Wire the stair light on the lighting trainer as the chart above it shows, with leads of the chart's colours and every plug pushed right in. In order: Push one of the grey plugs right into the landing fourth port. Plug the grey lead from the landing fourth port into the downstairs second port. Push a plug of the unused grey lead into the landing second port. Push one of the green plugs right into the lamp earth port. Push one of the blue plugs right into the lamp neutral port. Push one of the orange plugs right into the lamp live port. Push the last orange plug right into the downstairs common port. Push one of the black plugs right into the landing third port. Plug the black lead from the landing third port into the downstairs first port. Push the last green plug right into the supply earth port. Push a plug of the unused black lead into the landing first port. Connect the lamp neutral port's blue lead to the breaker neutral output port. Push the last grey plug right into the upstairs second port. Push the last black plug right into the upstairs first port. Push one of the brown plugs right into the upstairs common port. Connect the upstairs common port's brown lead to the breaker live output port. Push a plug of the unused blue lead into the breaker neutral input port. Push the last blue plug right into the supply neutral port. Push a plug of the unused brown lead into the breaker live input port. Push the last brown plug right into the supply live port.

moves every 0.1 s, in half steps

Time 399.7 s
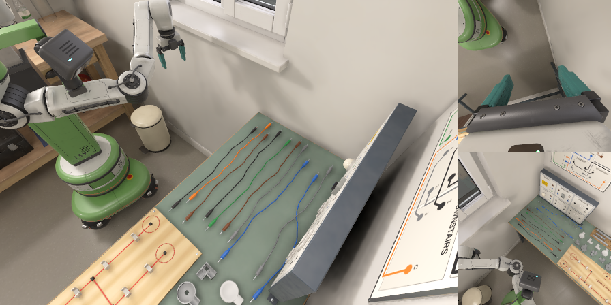C554 R433662498500600500579500562094e413636421

hold
R500494500
R500480500e500482500
R500462500e500464500
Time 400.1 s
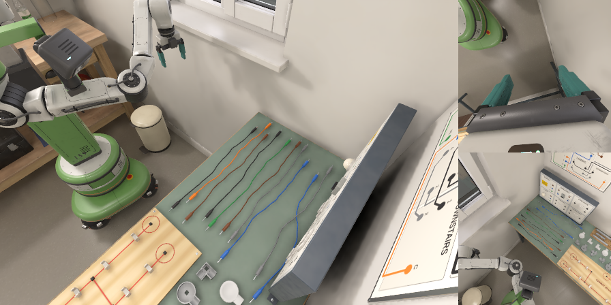C554 R433660498500600500579500562094e413634421

R500450500e500452500
R500450500e500452500
R500454500e500456500
R498458501e500460500
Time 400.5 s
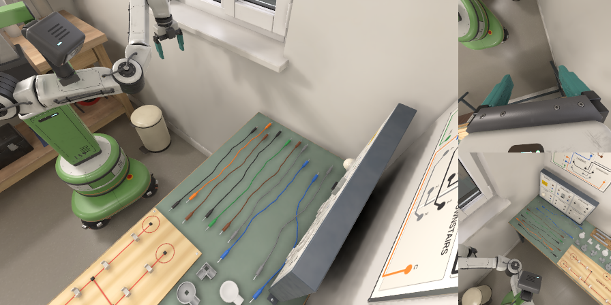C554 R433648498500600500579500562094e413624421

R498466501e500466500
R500480500e499476498
hold
hold
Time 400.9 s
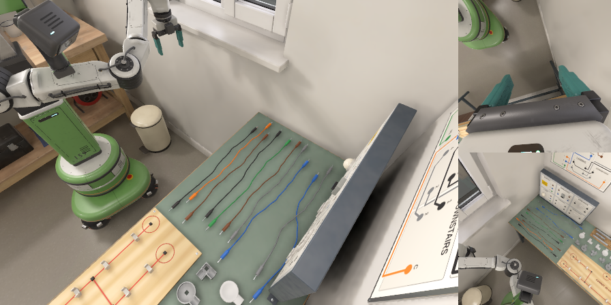C554 R433645498500600500579500562094e413619421

hold
hold
hold
hold
R503500497499498498500
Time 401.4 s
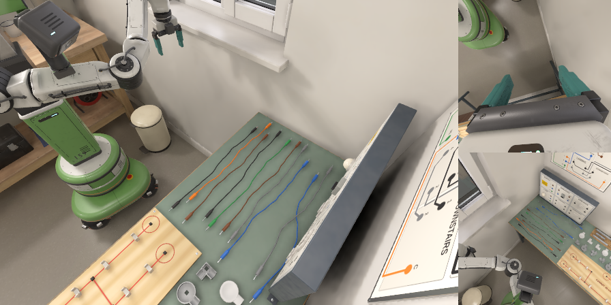C554 R433645498500600500578500562094e413619421

R511500493501496496500
R520502489501492496500
R528502482500490494500
R536502478500486492500
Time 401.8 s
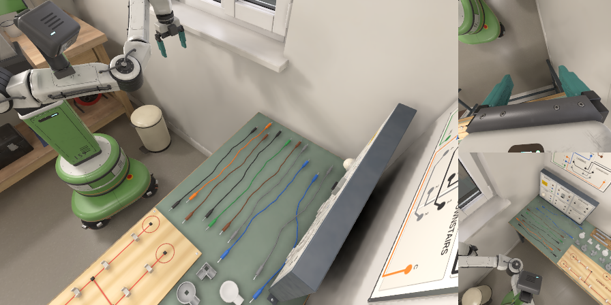C554 R437646496503600500575497566094e414619419

R542502472501484487500e513494470
R548504469500482485500e513496462
R554504461498478484500e513494457
R561506455496474485500e513496455
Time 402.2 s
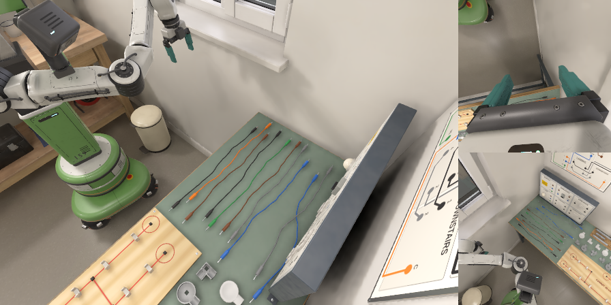C554 R449647488515599501563490577094e416618411

R565506448495472483500e513498449
R568506443492468479500e512500443
R570504436488466478500e511494439
R572504429486464479500
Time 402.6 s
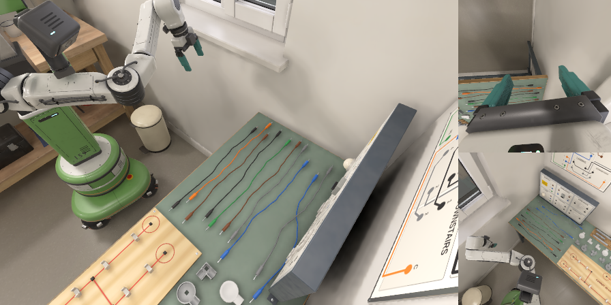C554 R464648475529596500541488590094e419618400

R572504421482462478500
R571506415478458479500
R568504412474456480500
R564504406468454482500e498488424
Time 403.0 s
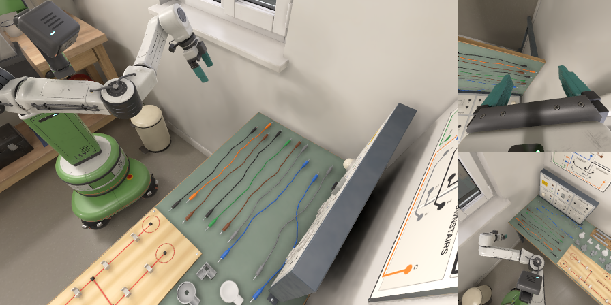C554 R479649457544590495510500600094e420617385

R559506402464452483500e496486421
R553506397460452484500
R549508394455452487500
R542510392452450490500
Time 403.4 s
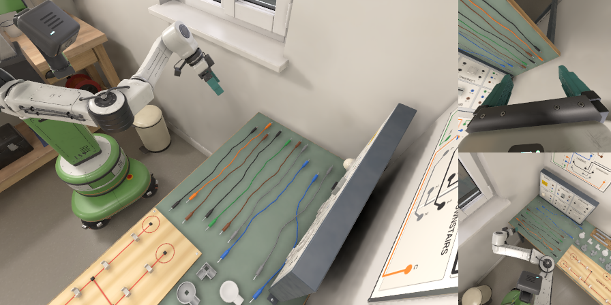C554 R490651435556582487476531592094e419614369

R535512389448450493500
R530512387447452495500
R524514386446452500500e474492424
R517516384445454502500e472492427
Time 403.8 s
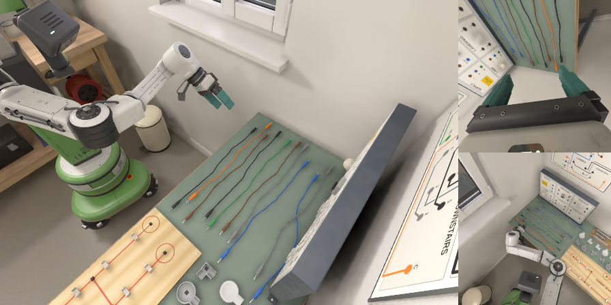C554 R496654411564574478449562560094e414611352

R511522385444454507500e469492430
R503522387444454509500e467488430
R497520387445456510500e463488431
R490524391443458513500e462486435
